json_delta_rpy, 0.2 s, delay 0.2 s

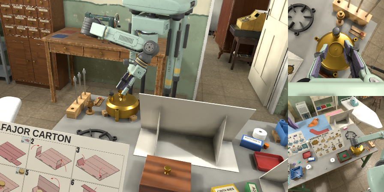R 605 38 930, 36 -40 -84, -74 -67 0, 46. Base. Camera 1593 509 1485, -83 -30 -47, -38 92 7

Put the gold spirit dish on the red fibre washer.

{"arm": {"grip": 0.48}}
